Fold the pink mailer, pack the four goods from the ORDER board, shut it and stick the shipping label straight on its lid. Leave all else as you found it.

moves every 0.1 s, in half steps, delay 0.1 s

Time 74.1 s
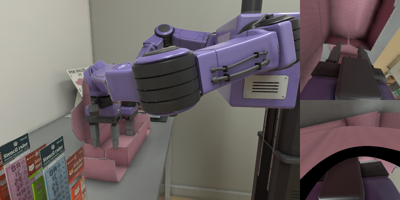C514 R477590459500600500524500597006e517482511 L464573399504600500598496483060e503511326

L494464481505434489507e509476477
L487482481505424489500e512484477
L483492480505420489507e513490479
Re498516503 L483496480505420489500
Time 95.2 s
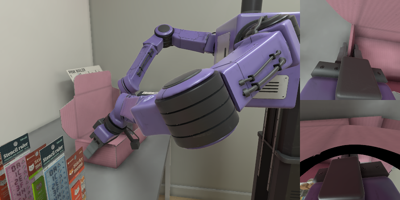C514 R477590458499600500524500597006e516483511 L448582403436575516537512592023e511520319

R496522505500500497510 L488512486473498510500
R496522505500500497503 L488518486480498507500
L488524486484500505500
L489530487
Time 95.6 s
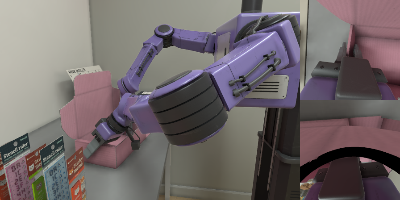C514 R477590459500600500524500597011e516483511 L448582403432573508537524590025e509521321

L488536489
L490544490498498499500
L492550491501496496500
L492554494505498494500e506520502
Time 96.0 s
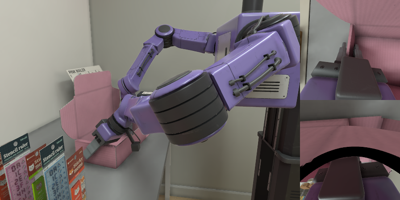C514 R477590459499600499524501597011e516484511 L448583402431572508536525590025e510521321

L494556495506498492500
L494558498509498492500
L494558498509500494500
L493554500510500497500
